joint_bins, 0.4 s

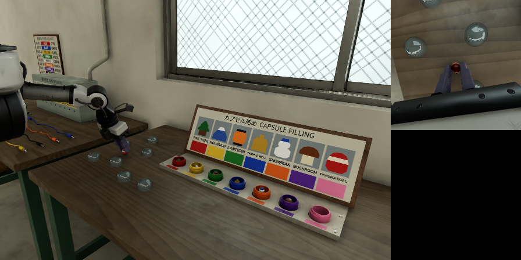R joints -94 91 100 123 -72 -61 -35, 666 217 36, 40 1 -92, 2 -100 0, 19. Torso joints 638. Base. Camera 137 -526 416, 75 58 -33, 62 -79 2

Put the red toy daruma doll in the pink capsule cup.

150 142 114 137 113 111 100 39 131 128 128 128
